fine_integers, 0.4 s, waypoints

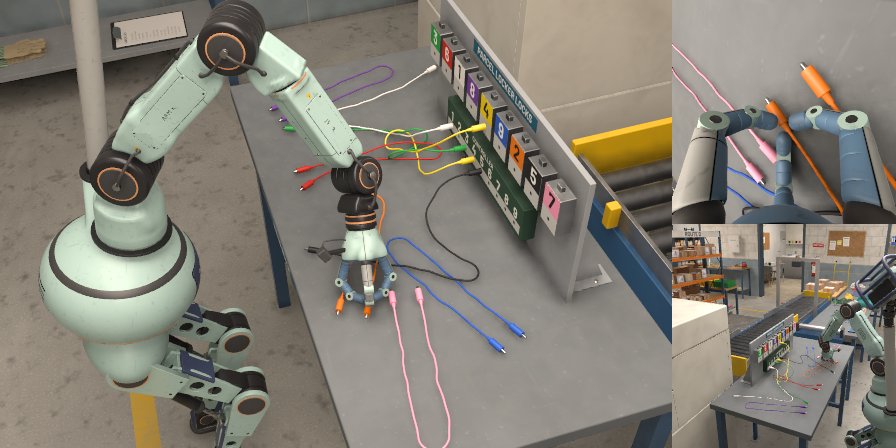R 352 -319 857, -11 -56 -82, 16 81 -57, 15, tips 0 -16 133, 13 7 132, -14 7 132. Base. Camera 71 -1322 2088, 16 70 -70, 96 -28 -6
35205,-31927,85663,-2903,-29353,9144,1545,0,-1642,13278,1341,698,13194,-1376,744,13202,0,0,0

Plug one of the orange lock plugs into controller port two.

35188,-31961,85492,-2875,-29341,9173,719,0,-1439,13282,631,378,13278,-991,567,13308,11,-2,1
